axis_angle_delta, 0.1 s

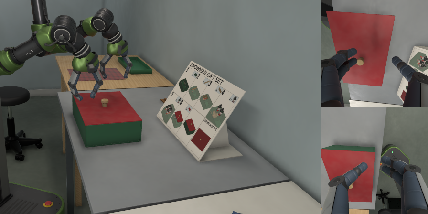R 483 -113 212, 0 0 -100, -71 -70 0, 30, tips 0 -24 146, 12 23 146, -12 23 147. L 475 181 206, -5 -3 -100, 82 57 -6, 75, tips 0 47 145, 12 -45 146, -12 -45 146. Base. Camera 996 -1148 636, -21 91 -37, 96 26 8

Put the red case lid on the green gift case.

done
